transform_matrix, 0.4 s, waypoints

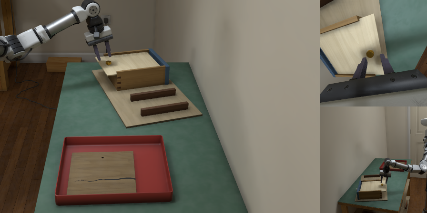R 877 125 132, 22 -8 -97, -91 35 -23, 38. Base. Camera -182 -1336 865, 61 63 -48, 73 -68 4
matrix: -0.362 -0.906 0.219 0.877 -0.932 0.352 -0.082 0.125 -0.003 -0.234 -0.972 0.132; gripper: 0.038
base: 0.000 0.000 0.000

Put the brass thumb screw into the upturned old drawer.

matrix: -0.356 -0.935 0.009 0.891 -0.935 0.356 0.008 0.120 -0.010 -0.006 -1.000 0.134
